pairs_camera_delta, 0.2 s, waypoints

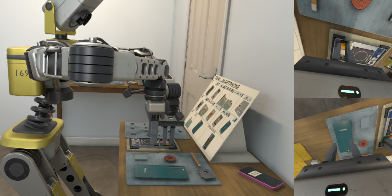R 18 120 822, -5 97 22, -10 -22 97, 40. L 84 176 1063, -5 97 22, -99 -3 -10, 15. Base. Camera 423, 5 -97 -22

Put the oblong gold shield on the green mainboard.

R: position x=+0 y=+0 z=+0 | L: position x=+0 y=+1 z=+0 rotation rx=+0.0 ry=+0.0 rz=+0.1 grip=+4 | base forward=+0 left=+0 turn_left=+0.0
